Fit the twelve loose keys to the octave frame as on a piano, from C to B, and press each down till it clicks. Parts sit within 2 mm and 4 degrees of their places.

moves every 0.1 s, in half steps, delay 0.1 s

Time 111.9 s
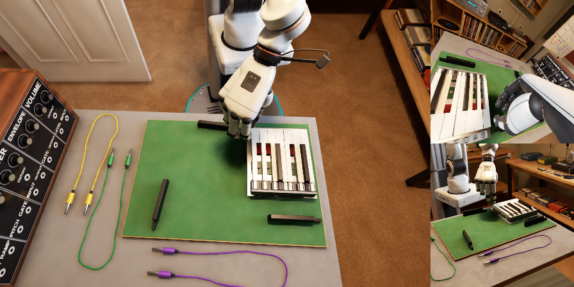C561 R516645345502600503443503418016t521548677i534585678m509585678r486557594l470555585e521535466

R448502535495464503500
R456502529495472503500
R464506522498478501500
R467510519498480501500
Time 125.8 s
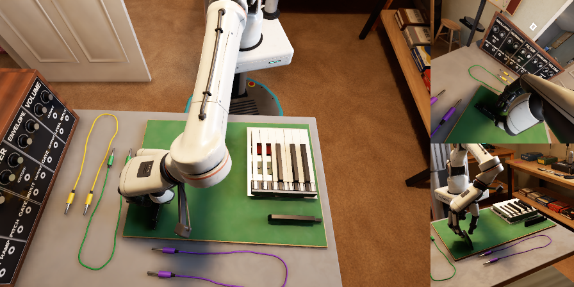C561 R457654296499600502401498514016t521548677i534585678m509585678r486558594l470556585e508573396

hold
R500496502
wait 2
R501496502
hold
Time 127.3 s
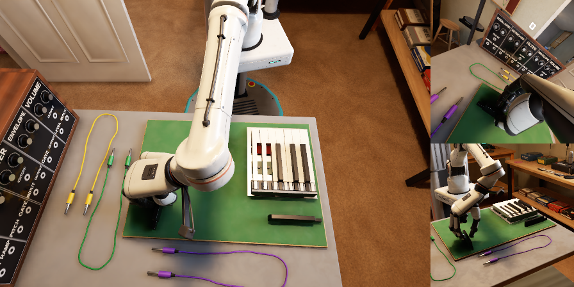C561 R457658295498600502401498515016t521548677i534585678m509585678r486558594l470556585e509574395

hold
hold
Rt500504500i500497500m500495500
hold
Rt500504500i500496500m500495500
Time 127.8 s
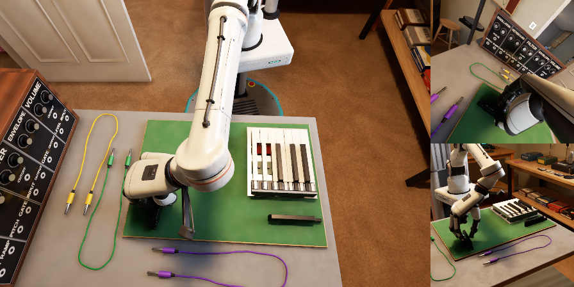C561 R457658295498600502401498515015t521548677i534585678m509584678r486558594l470556585e509574395

Rt500501500i500496500m500499500
Rt500499500
Rm500501500
Rt500507498i499499500m500497499r500500499l500500499
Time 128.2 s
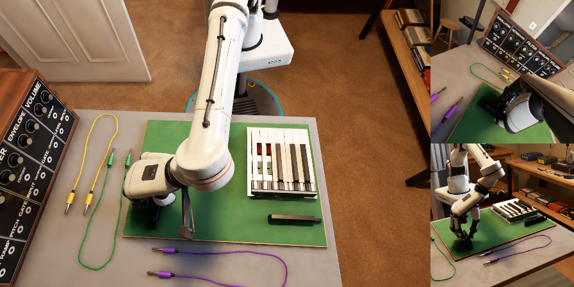C561 R457658295498600502401498515009t521550677i534580678m509581678r486558594l470556585e509574395

Rt501514497i499497499m500494498r499500496l500500496
Rt501517495i498495498m500492497l501500496
Ri499494497r500500496l501501496
Ri498492497m499491496r500500496l501501496
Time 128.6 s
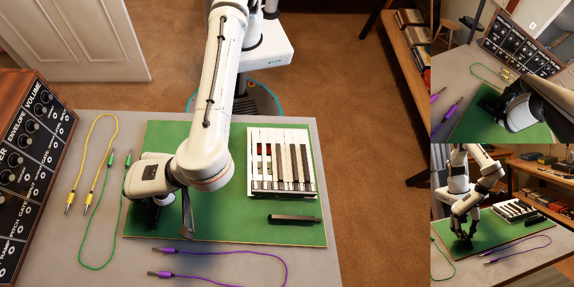C561 R457658295498600502401498515006t521553677i534581678m509580678r486557590l470556581e509574395

Rr500501496
Rr500501496l500501497
Ri499493498r500501496l500501497
hold
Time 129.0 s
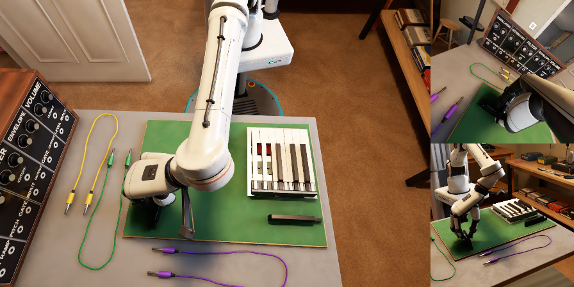C561 R457658295498600502401498515006t521553676i533580678m508579678r486558586l470557577e509574395

R501486502r500501496l500501497
R501462502
R509436506500500498500
R524420512501498496500r499502498l500501498
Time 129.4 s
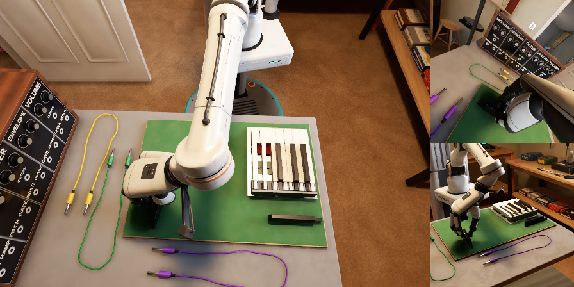C561 R458655295498600502401498515006t521553676i534580678m508579678r486559581l469559574e509573396

R547428519501496494500
R573452528502496492500
R591480534502496490500
R596492537505496489500
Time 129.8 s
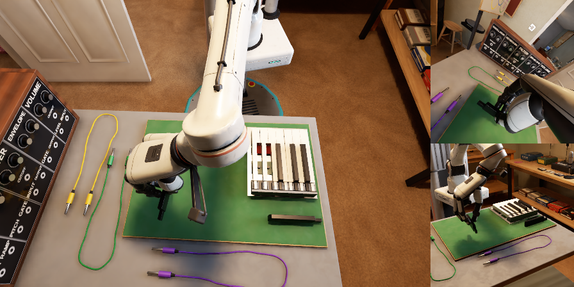C561 R467641299502600502401502513006t521553676i534580678m508579678r486560579l469560572e512566401

R594498537505496489500
R596500537505496489500
R596500537505496489500
R596500536505494489500
